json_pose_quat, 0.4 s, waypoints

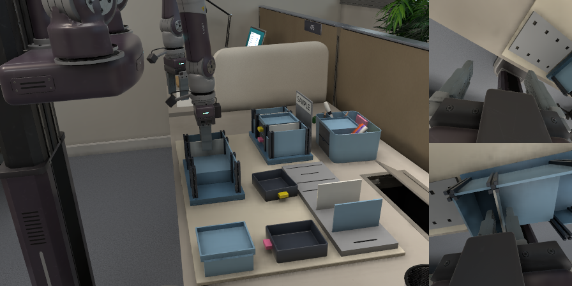R 297 55 98, 0 0 -100, 0 -100 0, 22. L 241 340 176, -1 -1 -100, 34 -94 1, 94. Base. Camera 194 -982 534, 11 92 -39, 99 -14 -5
{"right": {"position": [0.297, 0.055, 0.098], "rotation": [0.002, 1.000, 0.001, 0.002], "gripper": 0.022}, "left": {"position": [0.241, 0.340, 0.176], "rotation": [0.004, 0.985, 0.174, -0.004], "gripper": 0.094}, "base": [0.000, 0.000, 0.000]}

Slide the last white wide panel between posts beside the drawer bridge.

{"right": {"position": [0.297, 0.055, 0.108], "rotation": [0.001, 1.000, 0.000, 0.002]}, "left": {"position": [0.242, 0.340, 0.176]}}
